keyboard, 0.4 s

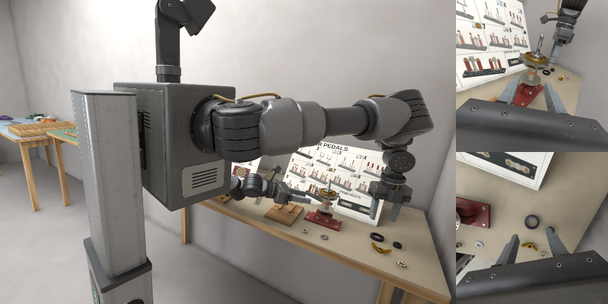R 555 399 684, 0 100 0, 99 0 -15, 54. L 316 387 785, 98 17 -4, -4 0 -100, 50. Base. Camera 488, 1 27 96, 100 -5 0

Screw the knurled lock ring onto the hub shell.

R> f29 q3
